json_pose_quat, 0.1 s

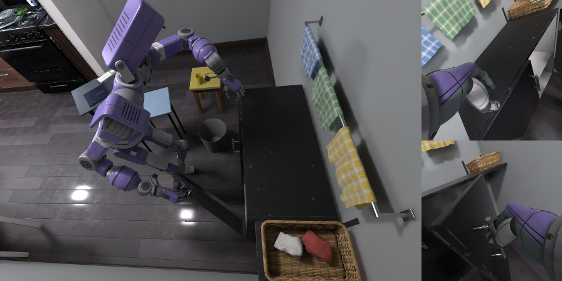R 234 -315 695, 57 50 -65, 66 -75 0, 0, tips 13 39 123, 21 45 124, 4 49 123, -13 53 121. L 517 130 921, 0 0 -100, -88 48 0, 32, tips 15 -23 124, 21 -70 125, 4 -70 125, -13 -71 122. Base. Camera 541 -646 1750, -15 52 -84, 99 4 -15
{"right": {"position": [0.234, -0.315, 0.695], "rotation": [0.149, -0.850, -0.317, -0.393], "gripper": 0.000, "thumb": [0.013, 0.039, 0.123], "index": [0.021, 0.045, 0.124], "middle": [0.004, 0.049, 0.123], "ring": [-0.013, 0.053, 0.121]}, "left": {"position": [0.517, 0.130, 0.921], "rotation": [0.001, 0.508, -0.861, 0.000], "gripper": 0.032, "thumb": [0.015, -0.023, 0.124], "index": [0.021, -0.070, 0.125], "middle": [0.004, -0.070, 0.125], "ring": [-0.013, -0.071, 0.122]}, "base": [0.000, 0.000, 0.000]}

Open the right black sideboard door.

{"right": {"position": [0.225, -0.342, 0.695], "rotation": [0.155, -0.846, -0.328, -0.391], "thumb": [0.021, 0.076, 0.102], "index": [0.018, 0.024, 0.112], "middle": [0.005, 0.041, 0.118], "ring": [-0.011, 0.048, 0.119]}, "left": {"position": [0.518, 0.130, 0.921], "ring": [-0.012, -0.071, 0.121]}}
